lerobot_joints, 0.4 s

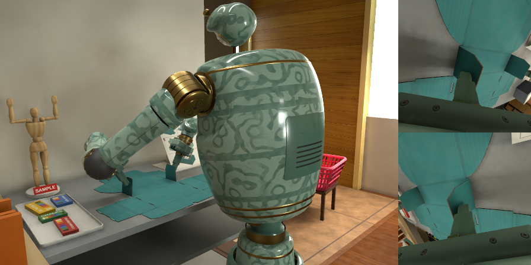R joints 76 21 -83 61 121 -72 44, 576 -51 782, -6 53 -85, 10 -84 -53, 0. L joints 47 38 -40 82 105 -91 56, 543 210 780, 7 -53 -84, 10 -84 54, 0. Torso joints 272. Base. Camera -623 766 1209, 77 -62 -18, -63 -78 -2
{"right_j1.pos": 76.0, "right_j2.pos": 20.7, "right_j3.pos": -83.2, "right_j4.pos": 61.3, "right_j5.pos": 121.0, "right_j6.pos": -72.2, "right_j7.pos": 43.6, "right_grip.pos": 0, "left_j1.pos": 47.0, "left_j2.pos": 38.2, "left_j3.pos": -39.6, "left_j4.pos": 82.2, "left_j5.pos": 104.7, "left_j6.pos": -90.8, "left_j7.pos": 55.9, "left_grip.pos": 0, "t1.pos": 272.2, "forward.pos": 0.0, "left.pos": 0.0, "turn_left.pos": 0.0}

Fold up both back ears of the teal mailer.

{"right_j1.pos": 78.5, "right_j2.pos": 10.0, "right_j3.pos": -90.0, "right_j4.pos": 55.7, "right_j5.pos": 113.1, "right_j6.pos": -72.6, "right_j7.pos": 54.0, "right_grip.pos": 0, "left_j1.pos": 51.4, "left_j2.pos": 30.2, "left_j3.pos": -47.1, "left_j4.pos": 80.7, "left_j5.pos": 92.8, "left_j6.pos": -94.5, "left_j7.pos": 67.4, "left_grip.pos": 0, "t1.pos": 272.3, "forward.pos": 0.0, "left.pos": 0.2, "turn_left.pos": 0.0}
